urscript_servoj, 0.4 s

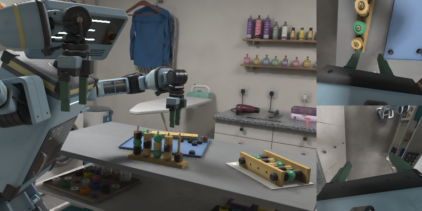R joints 40 122 19 118 134 -100 34, 308 -380 1193, 0 0 -100, 0 100 0, 110. L joints 122 54 -82 99 95 -101 29, 513 303 1016, 0 0 -100, 30 95 0, 50. Torso joints 406. Base. Camera 644 -1252 1338, -13 98 -15, 99 14 4
servoj([0.6984, 2.1355, 0.3245, 2.0600, 2.3439, -1.7517, 0.5906]) # right
rq_move(0) # right
servoj([2.1266, 0.9346, -1.4342, 1.7348, 1.6595, -1.7616, 0.5098]) # left
rq_move(138) # left
set_torso([0.406])
set_base([0.000, 0.000, 0.0000])

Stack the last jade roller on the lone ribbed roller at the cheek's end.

servoj([0.6998, 2.1363, 0.3253, 2.0591, 2.3446, -1.7530, 0.5904]) # right
servoj([2.1087, 1.2074, -1.4517, 1.8472, 1.6487, -1.7377, 0.3452]) # left
set_base([0.000, 0.000, 0.0002])
